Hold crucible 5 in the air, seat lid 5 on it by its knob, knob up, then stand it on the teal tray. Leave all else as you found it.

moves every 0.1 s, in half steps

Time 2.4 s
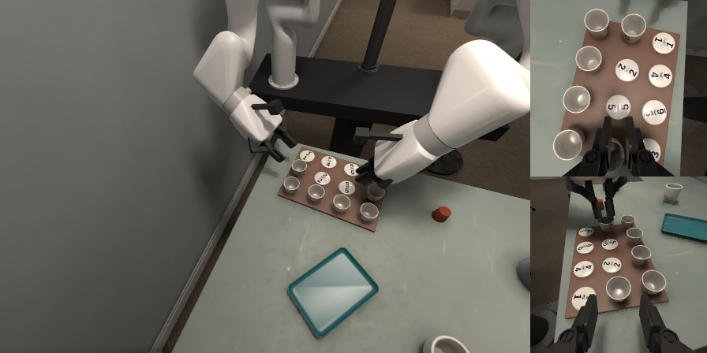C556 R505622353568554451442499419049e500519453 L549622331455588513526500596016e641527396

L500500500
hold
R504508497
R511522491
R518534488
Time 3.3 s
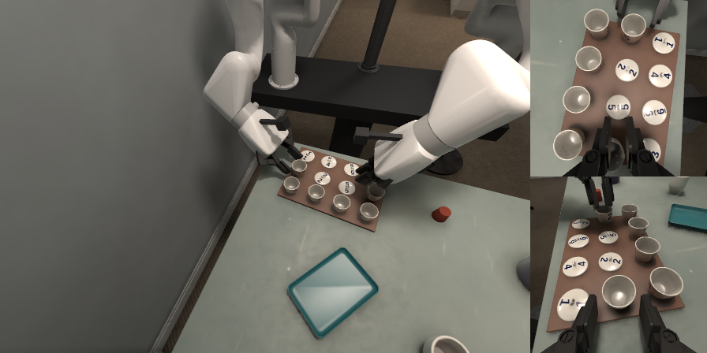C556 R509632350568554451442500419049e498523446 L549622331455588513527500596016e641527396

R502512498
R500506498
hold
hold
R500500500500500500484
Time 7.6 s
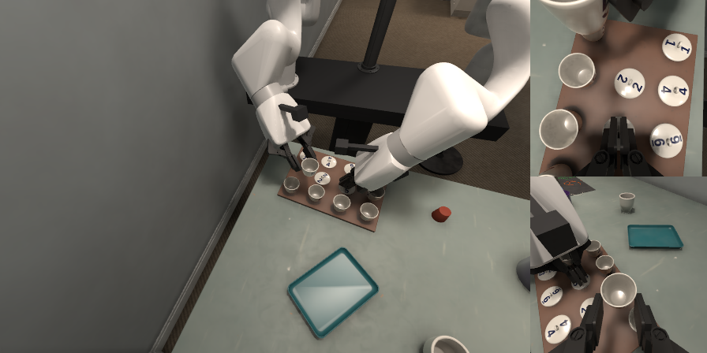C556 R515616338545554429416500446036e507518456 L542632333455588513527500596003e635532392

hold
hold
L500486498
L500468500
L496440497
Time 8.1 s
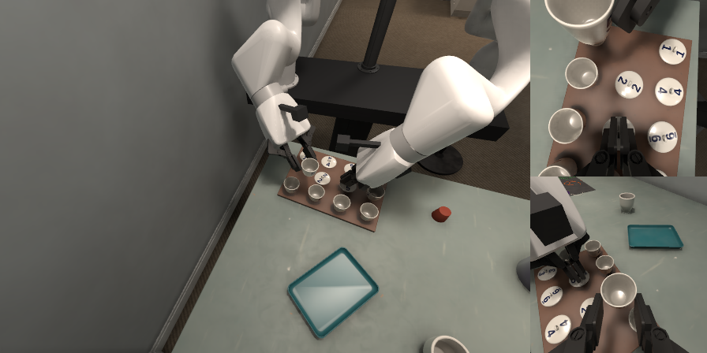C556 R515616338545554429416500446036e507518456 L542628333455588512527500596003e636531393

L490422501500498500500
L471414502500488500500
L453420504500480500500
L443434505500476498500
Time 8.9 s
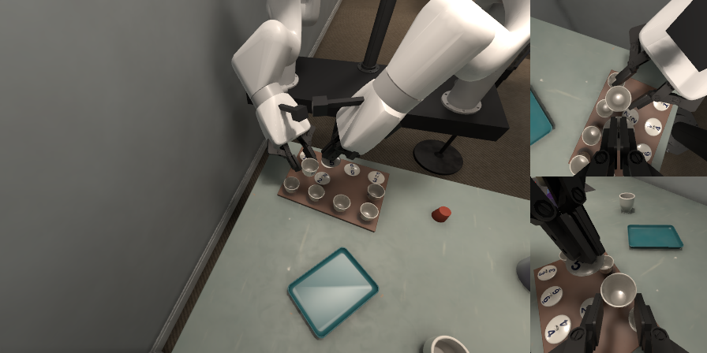C556 R515616338545554429416500446036e507518456 L527603333453588502504500600003e634528399

hold
hold
L486502502
L469504502
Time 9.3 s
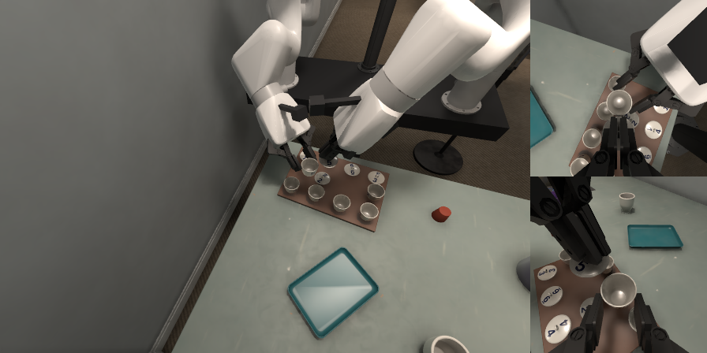C556 R514616338545554429416500446036e507518456 L525603333453588502504500600003e633529399

L455508504500502500500
L455510502498502502500
L468512500
L482516502
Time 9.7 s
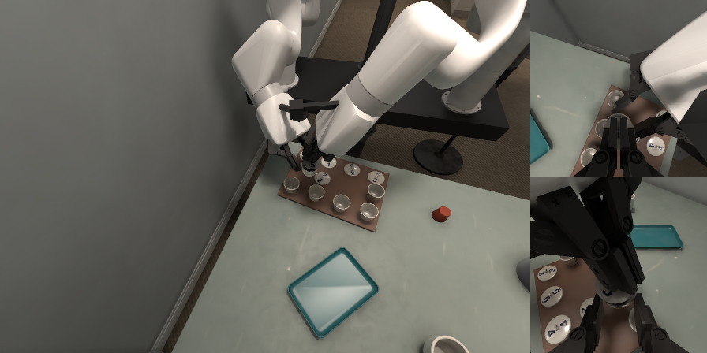C556 R515616338545554429416500446036e507518456 L517605334453588502505501600003e628534397

L494514499
L498510500
L500506500
L500504500
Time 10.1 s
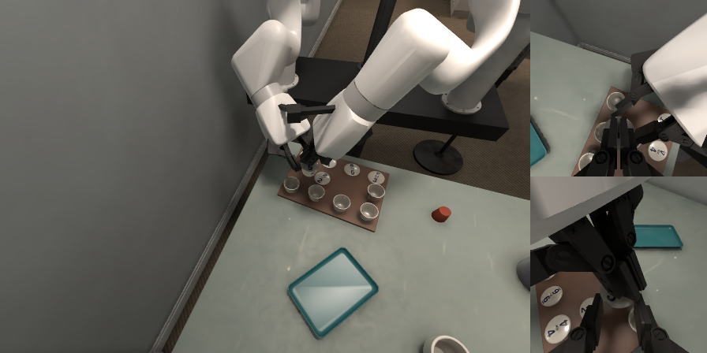C556 R514616338545554429416500446036e507518456 L516607334453588502505501600003e627535396

hold
L500502500
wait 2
L500500500500500500510
L500500500500500500509
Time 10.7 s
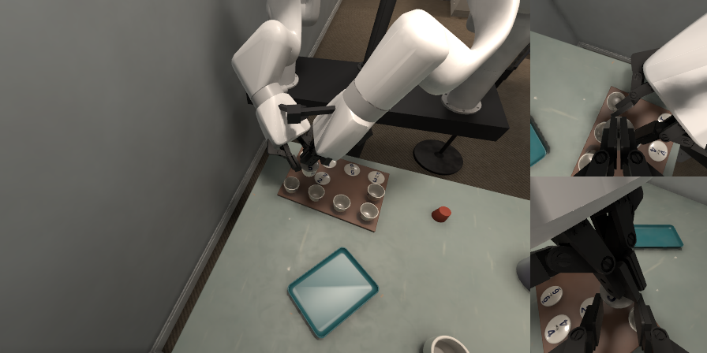C556 R515616338545554429416500446036e507518456 L516607334453588502505501600003e627535396

hold
hold
L506494501
L514484500
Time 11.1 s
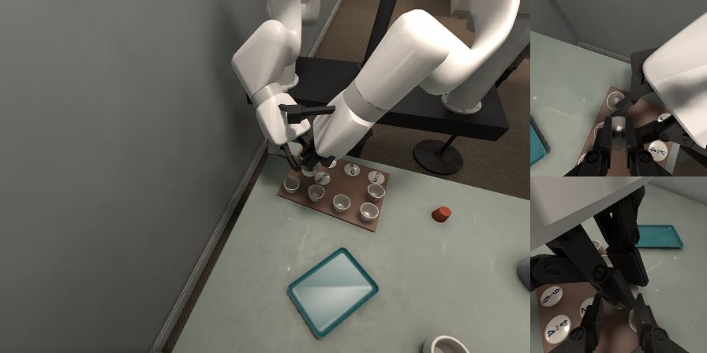C556 R515616338545554429416500446036e507518456 L517607334453588502505501600015e627534396

L532474502
L557472511
L576474520
L586472523
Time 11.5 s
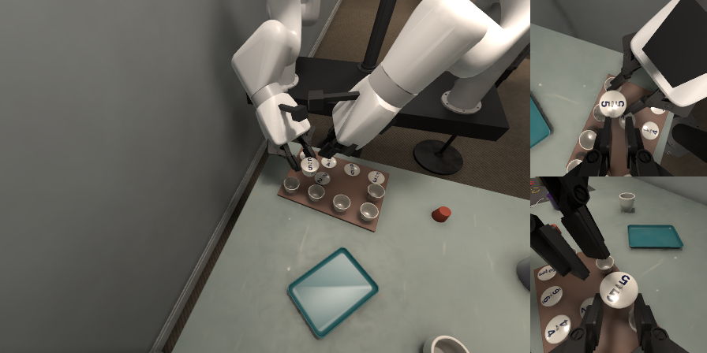C556 R515616338545554429416500446036e507518456 L525602335452588502505501600015e636527401

L587478526
L581480525
L564486520
L543490512
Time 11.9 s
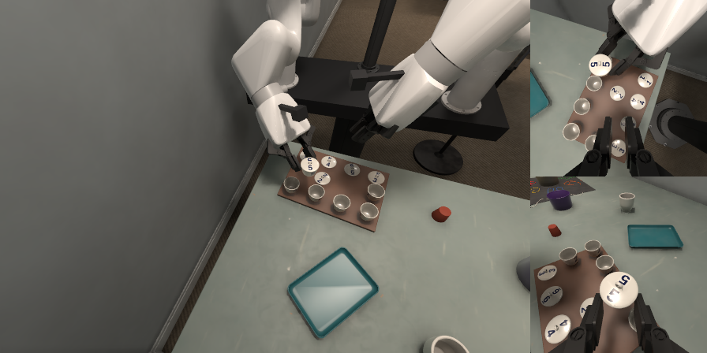C556 R515616338545554429416500446036e507518456 L543597341452588501505501600015e648519411

L523496507
hold
hold
hold
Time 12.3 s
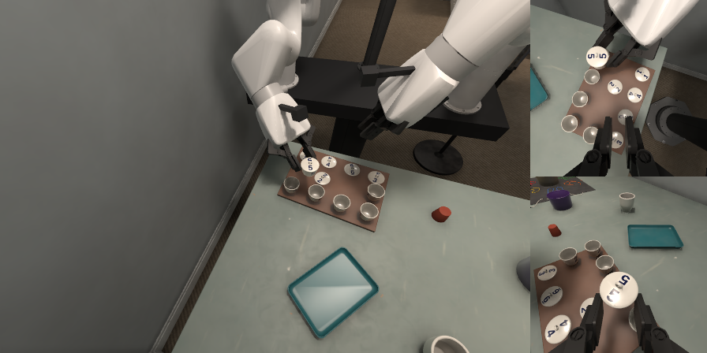C556 R515616338545554429416500446036e507518456 L548596342452588502505501600015e650518412

hold
hold
R501502490500502500500 L500500500
R503502478
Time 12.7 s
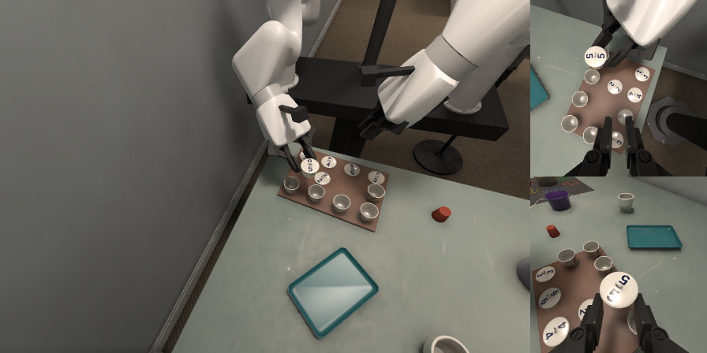C556 R515616337545554429415500447036e506518455 L548596342453588502505501600015e650518412

R507504461500502500500
R505506444500506500500
R509508429500506500500
R510508421500508502500
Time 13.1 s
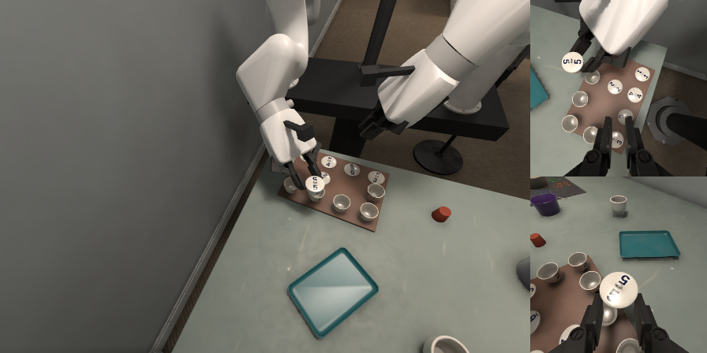C556 R516618323542554428414500449036e506522446 L548596342453588502505501600015e650518412

R511508415500508502500
R513510413498508500500
R511510413498510500500
R513510413500510500500
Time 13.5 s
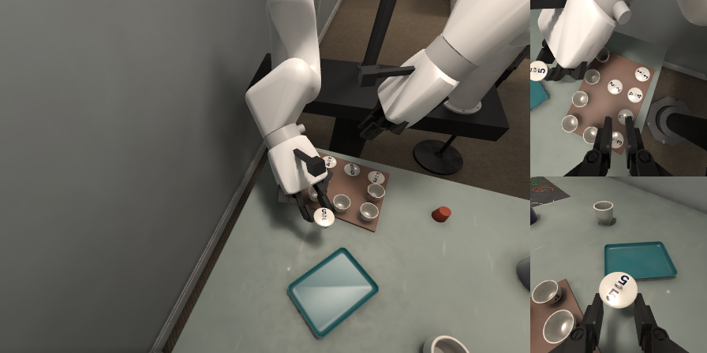C556 R519620305538554425411500455036e507530432 L548596342453588502505501600015e650518412

R511506413500508502500
R509508412500508502500
R509512412498510502500
R511516417498510500500
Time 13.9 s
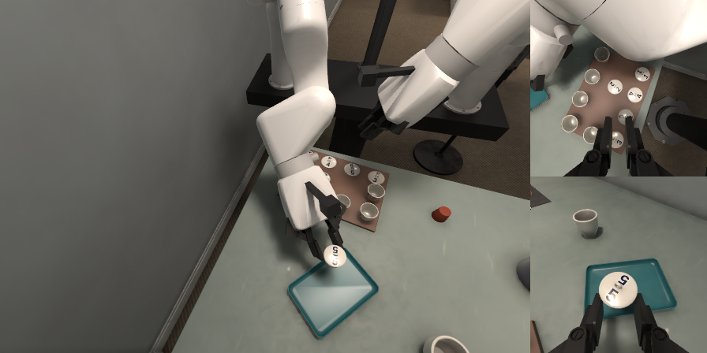C556 R522622286533555423408499460036e510542420 L548596342453588502505501600015e650518412

R509524429498506500500
R506528442
R503526462
R503518478
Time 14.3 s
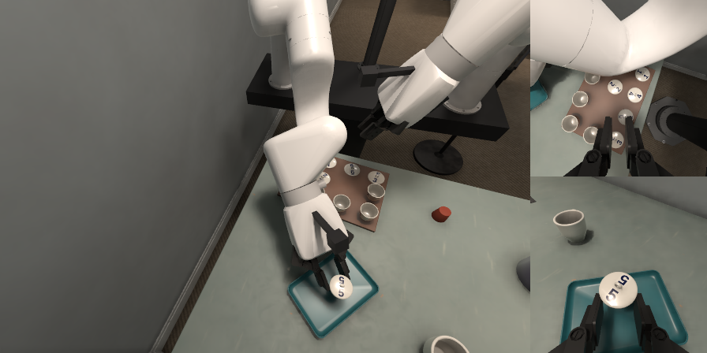C556 R524628275532554423408499461036e513555411 L548596342453588502505501600015e650518412

R501506492
hold
hold
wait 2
R500512498
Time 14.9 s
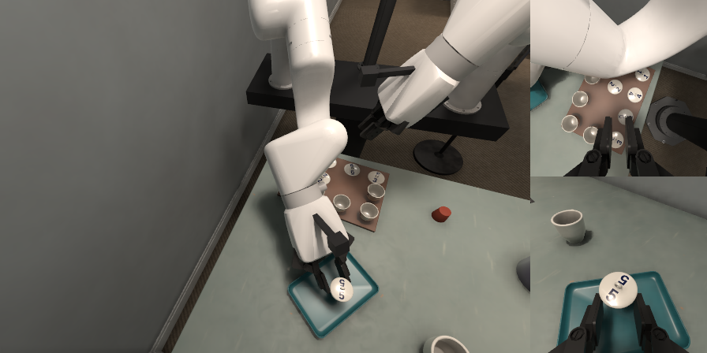C556 R524628275532554422408499461036e513557411 L548596342453588502505501600015e650518412

R500524498
R500530500
R498520500
R500510500
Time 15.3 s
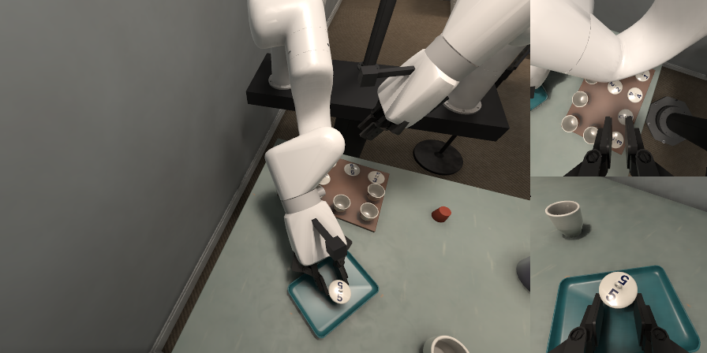C556 R524633274532554422408499461036e512560409 L548596342453588502505501600015e650518412

R500512502
hold
hold
hold
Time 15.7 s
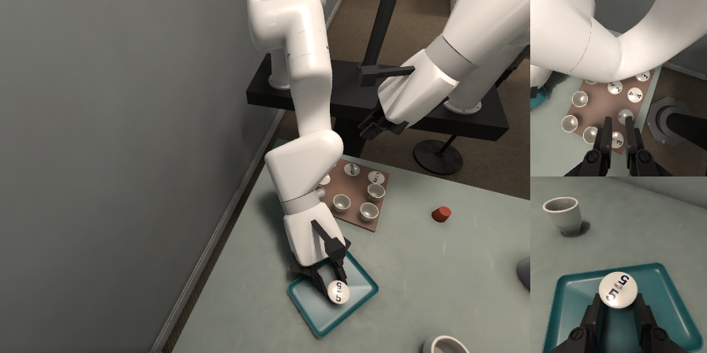C556 R523635274532554422408499461036e512561409 L548596342453588502505501600015e650518412

R502500500
hold
hold
R500500500500500500519
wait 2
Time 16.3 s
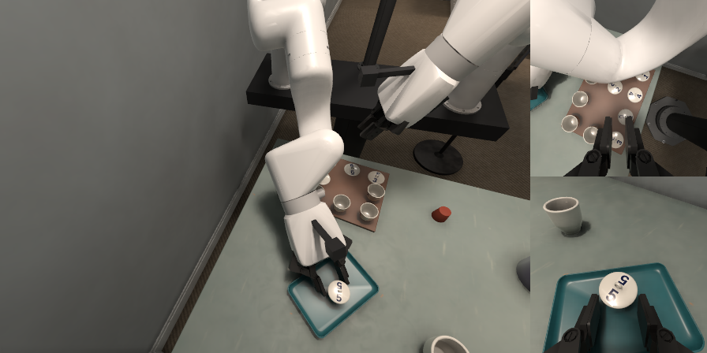C556 R524635274532554422408499461045e512561409 L548596342453588502505501600015e650518412

hold
R497494504
R494486513
R488464527
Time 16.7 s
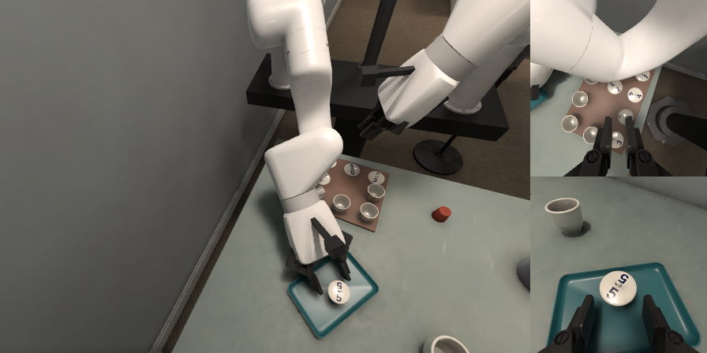C556 R523633276532554422408499462055e512558410 L548596342453588502505501600015e650518412

R484444542
R482428546
R482428544
R485442536
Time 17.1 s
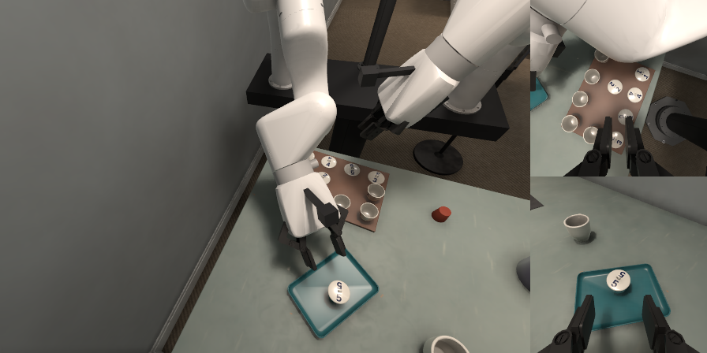C556 R520619285532554422408499462055e509544419 L548596342453588502505501600015e650518412

R489460525
R494480513
hold
hold
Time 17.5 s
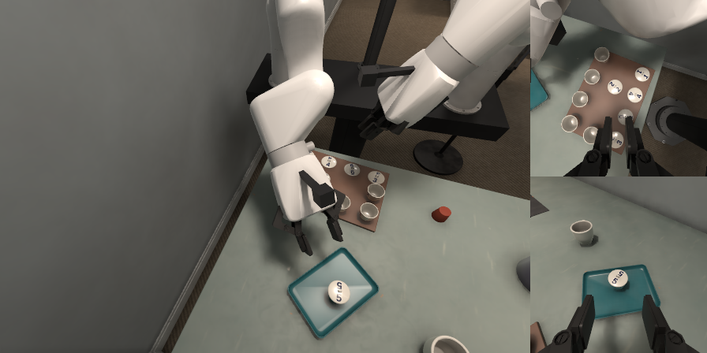C556 R518614288532554422408499462055e509539423 L548596342453588502505501600015e650518412

R502500500
hold
hold
R500500500
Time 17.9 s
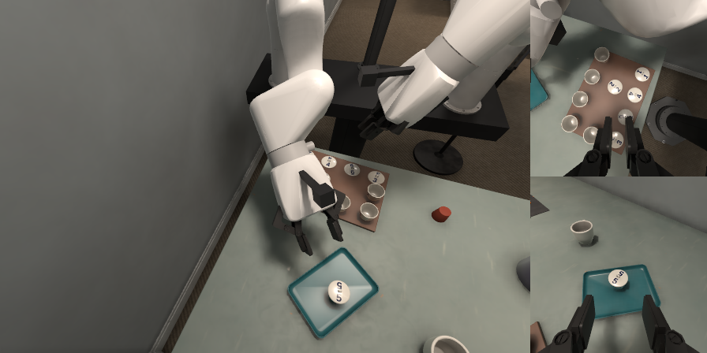C556 R518614288532554422408499461055e509539423 L548596342453588502505501600015e650518412

hold
hold
hold
hold
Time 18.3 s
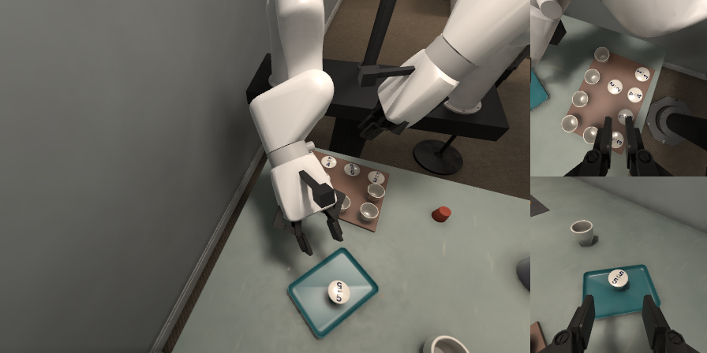C556 R518614288532554422408499461055e509539423 L548596342453588502505501600015e650518412

done
